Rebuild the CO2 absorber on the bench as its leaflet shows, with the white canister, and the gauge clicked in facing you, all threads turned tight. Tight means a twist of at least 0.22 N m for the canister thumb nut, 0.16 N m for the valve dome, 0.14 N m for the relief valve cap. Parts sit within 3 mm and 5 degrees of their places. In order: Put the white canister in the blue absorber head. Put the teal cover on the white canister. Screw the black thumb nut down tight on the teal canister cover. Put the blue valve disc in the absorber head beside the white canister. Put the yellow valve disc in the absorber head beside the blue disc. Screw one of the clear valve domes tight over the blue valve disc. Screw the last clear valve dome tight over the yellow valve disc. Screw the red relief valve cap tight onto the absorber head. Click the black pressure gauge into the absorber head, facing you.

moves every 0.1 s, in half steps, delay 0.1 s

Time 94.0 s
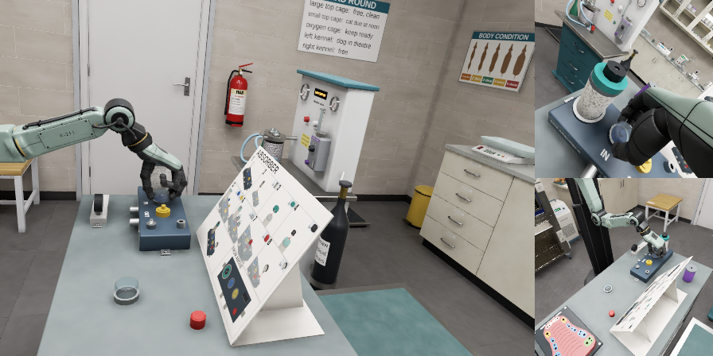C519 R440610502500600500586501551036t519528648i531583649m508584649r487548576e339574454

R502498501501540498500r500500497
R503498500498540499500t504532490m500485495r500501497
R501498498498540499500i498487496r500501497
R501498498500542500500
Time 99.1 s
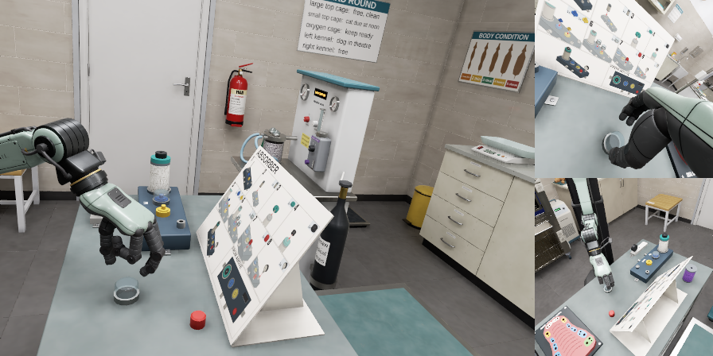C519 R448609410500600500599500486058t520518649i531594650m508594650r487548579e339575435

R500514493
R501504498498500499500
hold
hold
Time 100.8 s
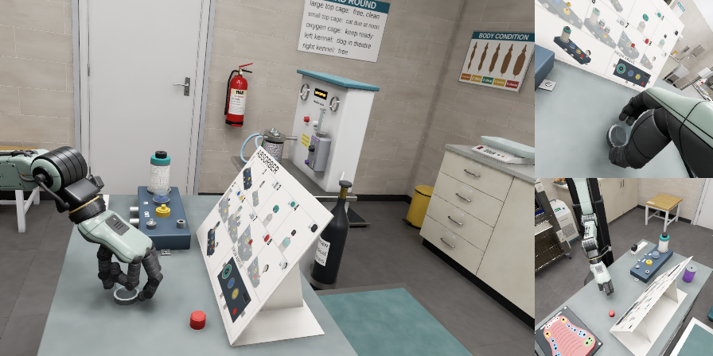C519 R448621409500600500599500486054t520520649i531592650m508592650r487548579e337575436

Rt500505500i500494500m500495500
Rt500504500i500494500m500495500
Rt500504500i500494500m500495500
Rt500504500i500494500m500495500
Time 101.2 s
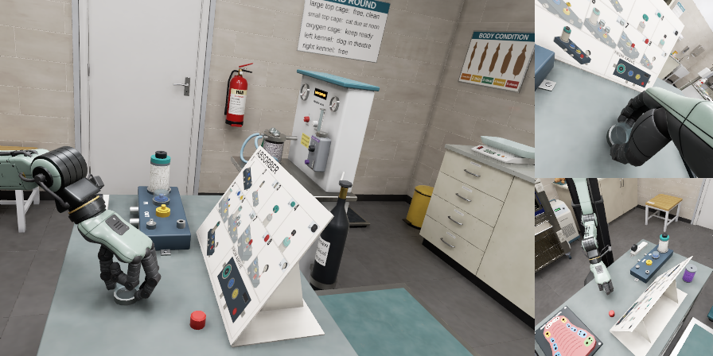C519 R448621409500600500599500486042t520524649i531585650m508586650r487548579e337575436

Rt499500500i500498500m500495500
Rt500505499i500497499m500498499
Rt501515497i499493498m500495498r500501497
Rt502524494i499490497m500492496r500500496
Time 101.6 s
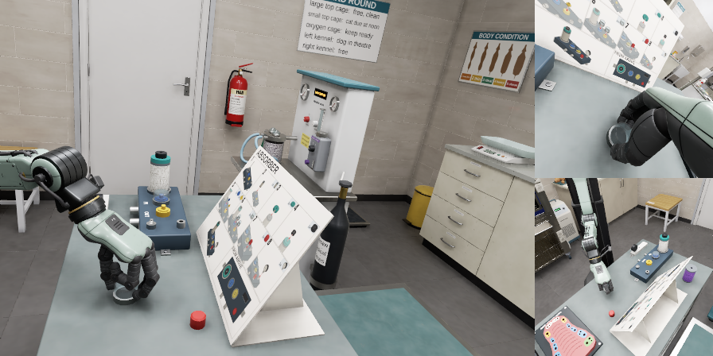C519 R448621409500600500599500486039t520525649i531583650m508583650r487548579e337575436

Rt502524494i498489497m499490496
R500498500t502524494i498488497m499489496r500500497
R500484500i498487497r500500497
R500470500m500489497r500500497
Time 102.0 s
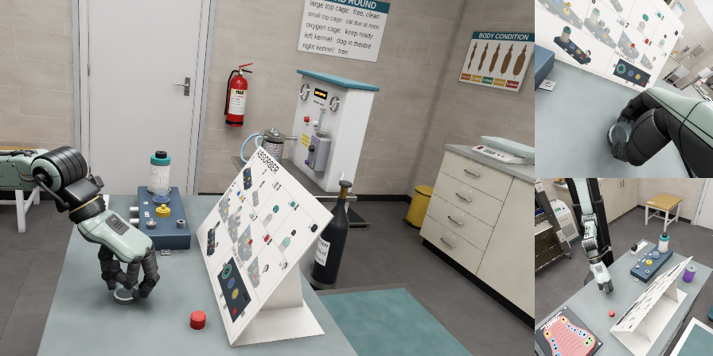C519 R448620409500600500599500486037t520527648i531582650m508583649r487548574e337575436

R500460507500496500500r500501497
R499458522500490500500r500501497
R499466542500480500500
R498474560500470500500r500501497
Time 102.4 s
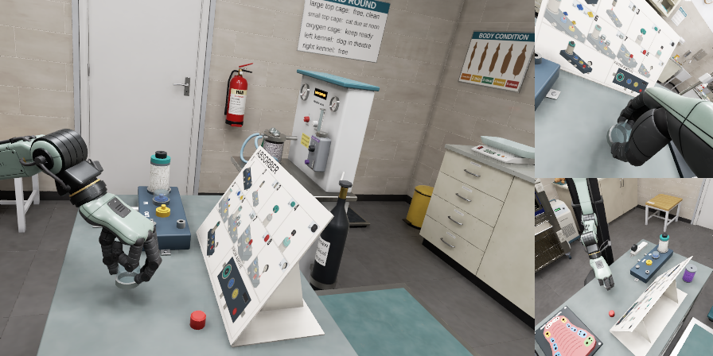C519 R448612412501600500600499491037t520527648i531582650m508583650r487549571e338575436

R498476578500460500500
R498474590502454501500
R499472596502452501500r500502499
R498472598502452501500
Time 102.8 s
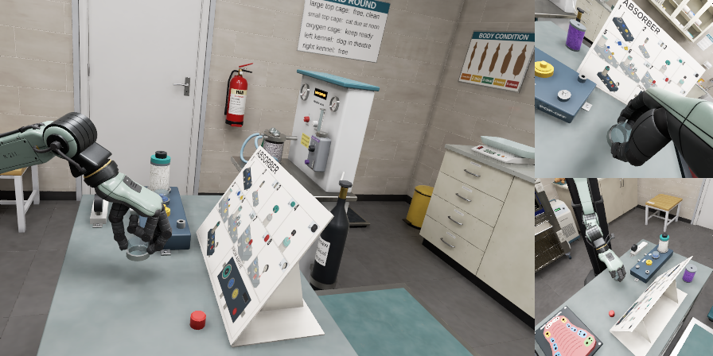C519 R448606433500600499596500526037t520527648i531582650m508583650r487551568e340574438

R498470598502450501500
R498470598502450501500
R498472598502452501500
R500470599503452500500
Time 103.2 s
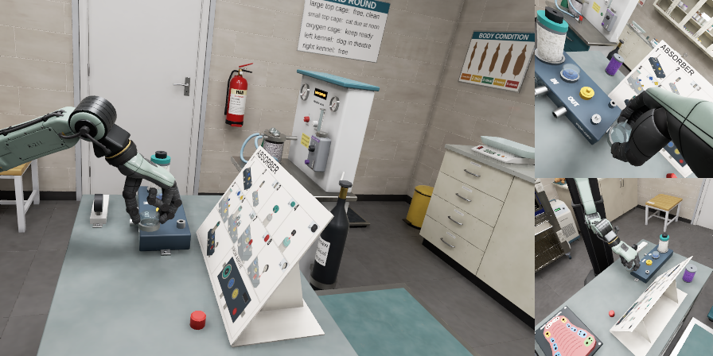C519 R447600451500600499583500556037t520527648i531582650m508583650r487552567e344573440

R500470599503450500500
R499472596502452501500
R498474588502456501500
R499480576502462501500
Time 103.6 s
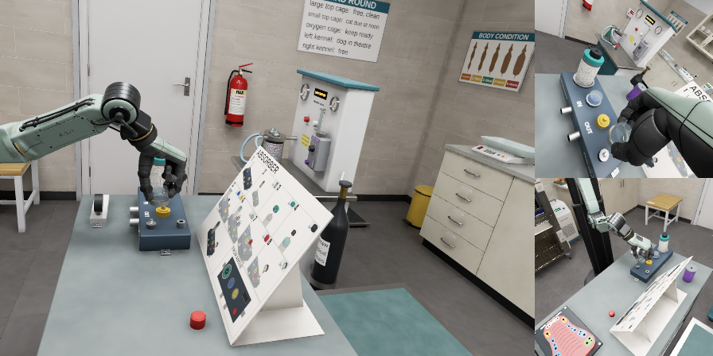C519 R447593475501600499554500584037t520527648i531582650m508583650r487552567e355569445

R499496559502472501500
R499514542502480501500
R500538520502488501500
R501554506
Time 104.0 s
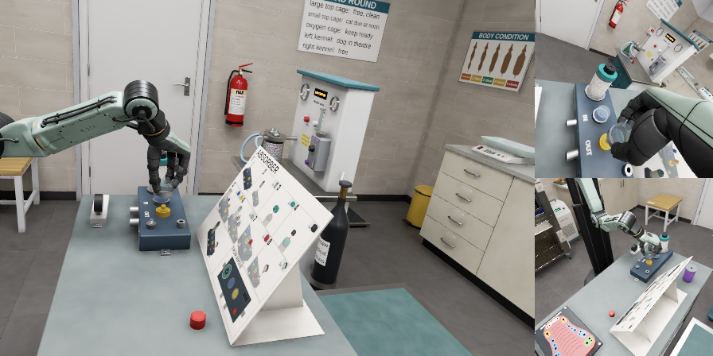C519 R447595484500600499540501592037t520527648i531582650m508583650r487552567e358567448

R500552500t501523495
R498536499
R498518499
hold
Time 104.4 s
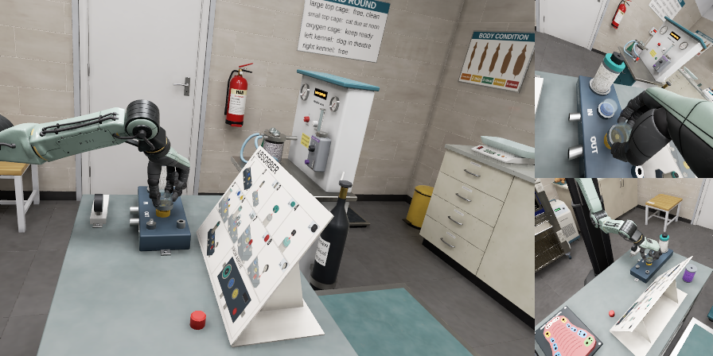C519 R446605484499600500539500592037t520527649i531582650m508583650r487552567e357568448

hold
hold
R497504500
R497508500
R497510500
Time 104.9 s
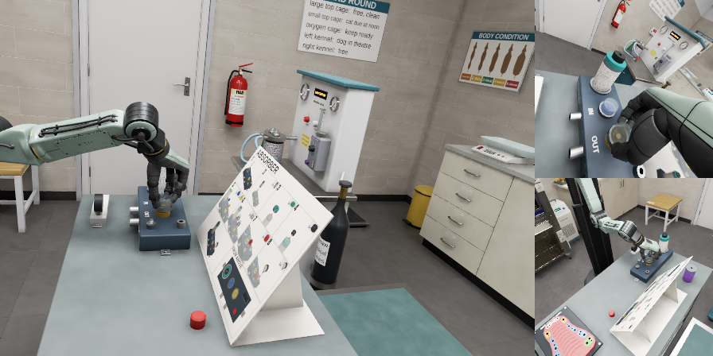C519 R446606484500600500539500592037t520527649i531582650m508583650r487552567e356568448

R500508500
hold
hold
hold
R500508500
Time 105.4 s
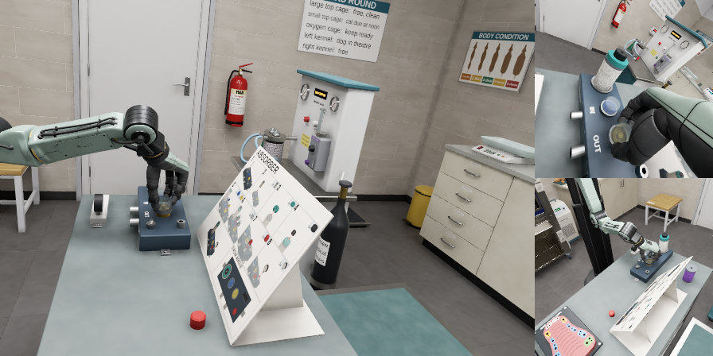C519 R446607484500600500539500592037t520527649i531582650m508583650r487552567e355568448

R500514500500502500500
R500510500500516500500
R500502500500532500500
R500502500498552499500
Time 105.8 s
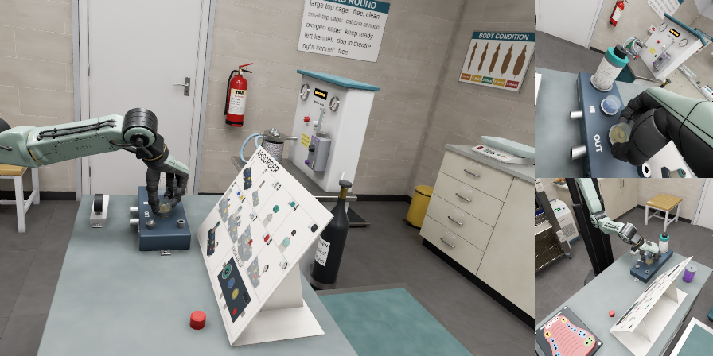C519 R446609484499600500544500590037t519526649i531582650m508583650r487552567e354569448

R500502500498566499500
R500502500500568500500
R500500500500566500500
R500500500500544500500
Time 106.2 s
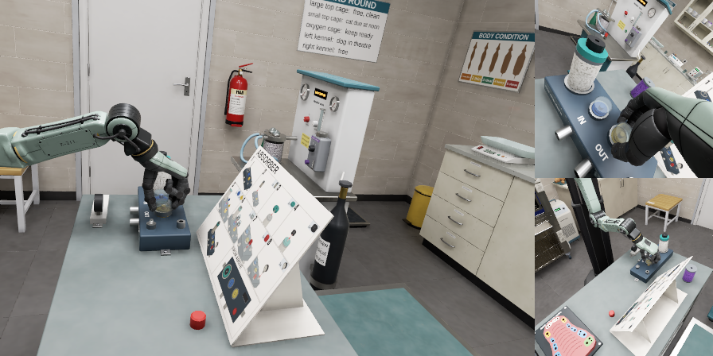C519 R446609484499600500578501562037t519527649i531582650m508583650r487552567e344573449

R500500500500518497500
hold
R500498500500500500500
hold
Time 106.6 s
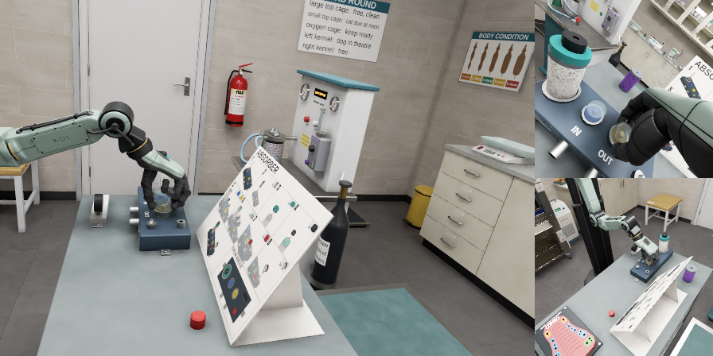C519 R446609484500600500589500545037t519527649i531582650m508583650r487552567e340574450

Rt502521495i499490498m500491497
R502498507t501509499i500496499m500496499
R504496515498500499500t500499500i500501500m500501500
R508494526
